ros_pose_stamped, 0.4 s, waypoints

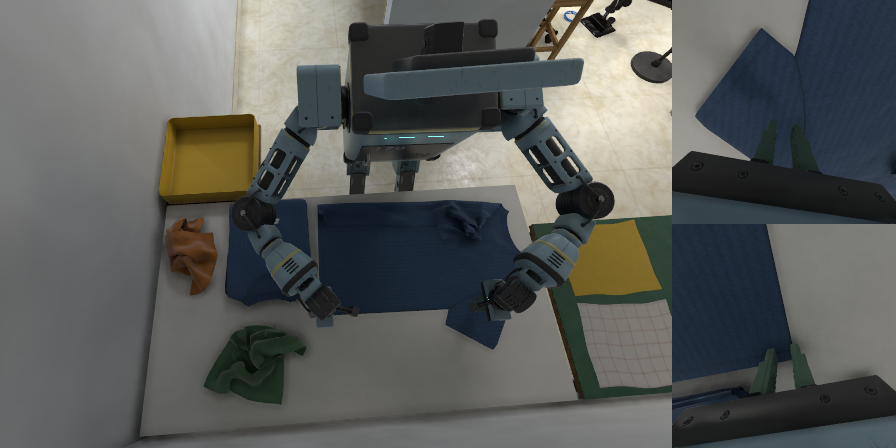R 532 -257 42, -1 1 -100, 100 1 -1, 20. L 537 233 62, 0 0 -100, -100 -1 0, 20. Base. Camera 643 -238 1114, -35 2 -94, 5 100 1
right_pose: {position: {x: 0.5323, y: -0.2573, z: 0.0422}, orientation: {x: -0.704, y: -0.711, z: -0.001, w: 0.005}}
right_gripper: {position: 0.0199}
left_pose: {position: {x: 0.5371, y: 0.2333, z: 0.0616}, orientation: {x: 0.709, y: -0.705, z: -0.002, w: 0.001}}
left_gripper: {position: 0.0199}
base: {forward: 0.0000, left: 0.0000, turn_left: 0.000}

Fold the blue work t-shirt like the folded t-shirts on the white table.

right_pose: {position: {x: 0.5310, y: -0.2576, z: 0.0410}, orientation: {x: -0.704, y: -0.711, z: 0.000, w: 0.005}}
right_gripper: {position: 0.0359}
left_pose: {position: {x: 0.5507, y: 0.2355, z: 0.0584}, orientation: {x: 0.709, y: -0.705, z: -0.003, w: 0.002}}
left_gripper: {position: 0.0359}
base: {forward: -0.0001, left: 0.0000, turn_left: 0.000}
